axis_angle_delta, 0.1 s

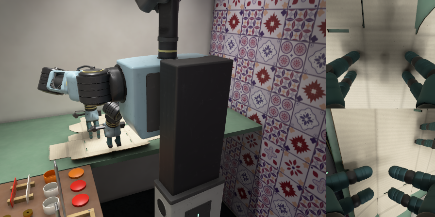R 341 125 62, 48 -4 -87, 87 -8 48, 20, tips 19 -18 110, 19 18 109, -19 18 109, -19 -18 109. L 543 160 16, -1 0 -100, 100 -10 -1, 68, tips 19 45 131, 19 -40 131, -19 -49 132, -19 45 131. Base. Camera -605 391 607, 81 -46 -37, -49 -87 1

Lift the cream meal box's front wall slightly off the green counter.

right position: 2.9 -0.3 0.5; rotation: -0.37 -0.84 -0.41 1.1; gripper: 2.0; thumb: 0.0 0.0 0.0; index: 0.0 0.0 0.0; middle: 0.0 0.0 0.0; ring: 0.0 0.0 0.0
left position: -0.5 0.2 -1.7; rotation: -0.08 -1.00 0.01 0.6; gripper: 7.1; thumb: 0.0 0.1 0.0; index: 0.0 -0.1 0.0; middle: 0.0 0.0 -0.1; ring: 0.0 0.1 0.0
base: 0.0 0.0 0.0
